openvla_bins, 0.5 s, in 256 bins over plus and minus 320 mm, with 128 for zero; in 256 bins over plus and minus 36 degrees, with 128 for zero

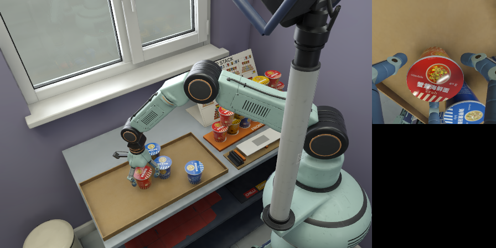R -181 211 1226, 4 76 65, 54 -56 62, 91, tips 0 -54 147, 46 27 147, -46 27 146. Base. Camera 1014, -4 -76 -65

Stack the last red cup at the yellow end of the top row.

128 128 128 128 128 128 134 128 132 128 125 126 128 131 126 128 128 128 128
